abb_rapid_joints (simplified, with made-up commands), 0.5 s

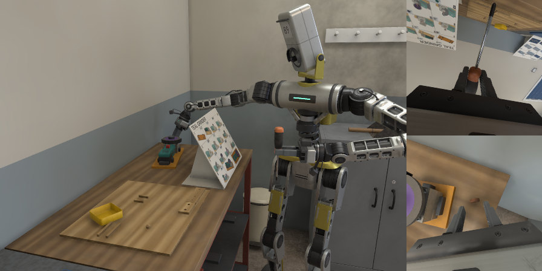R joints 114 129 -113 66 -87 54 -33, 108 -775 50, 41 -27 -87, -54 -84 1, 42. L joints 59 63 -89 128 -86 -14 149, 409 47 215, 50 -87 0, 87 50 -1, 26. Torso joints 468. Base. Camera 1433 539 584, -74 -61 -27, -63 77 -1
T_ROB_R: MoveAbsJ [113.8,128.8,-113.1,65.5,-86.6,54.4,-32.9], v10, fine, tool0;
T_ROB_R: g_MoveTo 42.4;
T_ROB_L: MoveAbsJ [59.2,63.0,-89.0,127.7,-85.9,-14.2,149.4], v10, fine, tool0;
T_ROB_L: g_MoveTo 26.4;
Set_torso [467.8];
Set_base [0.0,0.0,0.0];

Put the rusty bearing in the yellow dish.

T_ROB_R: MoveAbsJ [121.1,125.0,-121.7,57.8,-85.8,50.4,-34.5], v80, fine, tool0;
T_ROB_L: g_MoveTo 0.7;
